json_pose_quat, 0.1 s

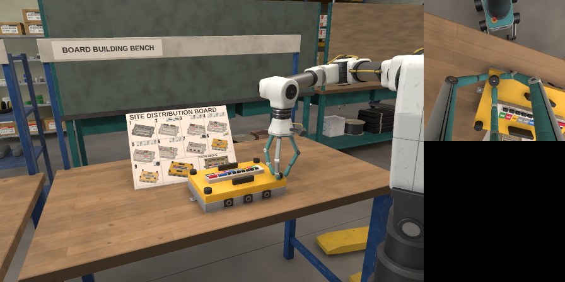R 403 -114 76, 0 0 -100, 66 75 0, 32, tips 0 -22 200, 19 11 200, -20 12 199. Base. Camera -21 723 497, 63 -72 -30, -76 -65 -3
{"arm": {"position": [0.403, -0.114, 0.076], "rotation": [0.000, 0.353, 0.936, 0.001], "gripper": 0.032, "thumb": [0.000, -0.022, 0.200], "index": [0.019, 0.011, 0.200], "middle": [-0.020, 0.012, 0.199]}, "base": [0.000, 0.000, 0.000]}

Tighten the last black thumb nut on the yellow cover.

{"arm": {"rotation": [0.001, 0.344, 0.939, 0.001], "thumb": [0.000, -0.022, 0.199], "middle": [-0.019, 0.012, 0.199]}}
